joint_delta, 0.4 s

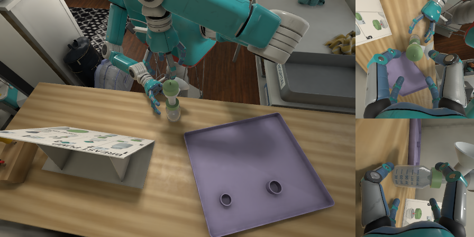R joints 47 5 -63 98 28 -25 58, 350 238 60, 19 97 -15, 73 -3 69, 106, tips 0 -60 123, 59 0 123, 0 59 123, -61 0 123. L joints 109 79 -63 113 -57 109 -52, 359 278 300, 0 4 -100, -46 -89 -4, 75, tips 0 44 123, 44 0 123, 0 -44 123, -45 0 123. Torso joints 324. Base. Camera 629 558 663, -36 -33 -87, -63 77 -3

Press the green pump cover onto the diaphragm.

R456610508640512476505501t500500500i500500500m500500500r500500500 L567500446468522507479501t500500500i500500500m500499500r500500500 B500500500
